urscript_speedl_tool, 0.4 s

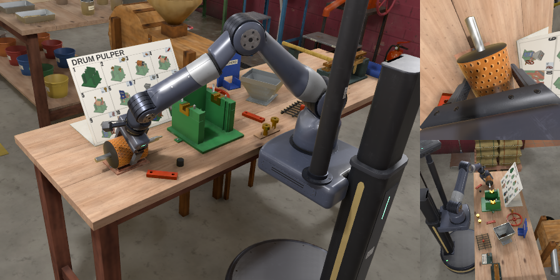R -222 720 1132, -32 86 39, -57 -50 65, 89. Base. Camera 775, 3 51 86, 100 -6 0

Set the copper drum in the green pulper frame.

speedl(in_tool([-0.002, 0.026, -0.047, 0.00, 0.00, 0.00]), a=5)
rq_move(72)
set_base([0.000, 0.000, 0.000])
